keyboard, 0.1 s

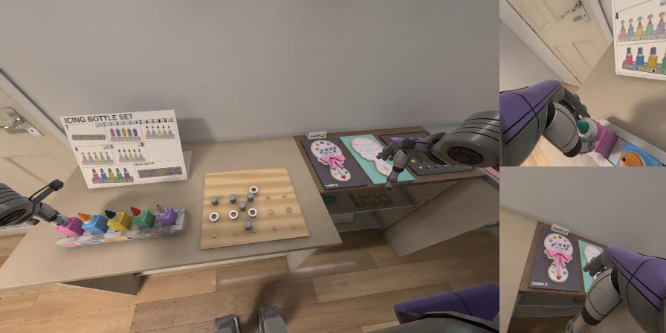R 394 368 314, 0 100 0, 34 0 94, 96, tips 15 -12 123, 21 106 124, 4 106 125, -13 107 122. L -588 490 215, 0 100 0, 91 0 -41, 27, tips 16 -23 124, 24 -66 126, 6 -65 125, -10 -41 57. Base. Camera 1430, 0 75 66, 100 0 0

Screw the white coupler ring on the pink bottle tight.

L> e8 x15 ring 0 -1 -1
